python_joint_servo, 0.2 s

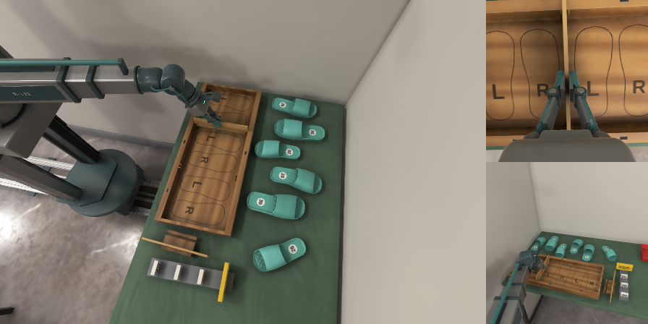R joints -14 87 52 97 -10 -56 18, 761 145 56, 53 -2 -85, -2 -100 1, 5. Torso joints 588. Base. Camera 952 -341 810, -8 41 -91, 98 19 0
arm.servo_j([-0.247, 1.522, 0.052, 0.097, -0.176, -0.983, 0.319])
arm.gripper.move(0.005)
torso.move(0.588)
base.move(0.000, 0.000, 0.000)

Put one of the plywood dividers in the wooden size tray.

arm.servo_j([-0.247, 1.520, 0.052, 0.097, -0.175, -0.982, 0.319])
arm.gripper.move(0.021)
